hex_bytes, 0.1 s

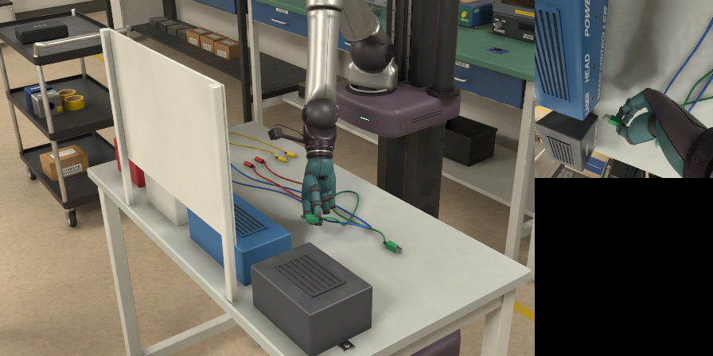R 71 746 1303, 6 28 -96, -16 95 27, 5, tips 14 35 124, 24 57 125, 6 55 125, -10 42 56, -22 41 51. Base. Camera 825, -2 45 89, 100 5 0

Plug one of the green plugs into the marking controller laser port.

800800800800800800FFF800800800800800800800800800800800800800800800800800800
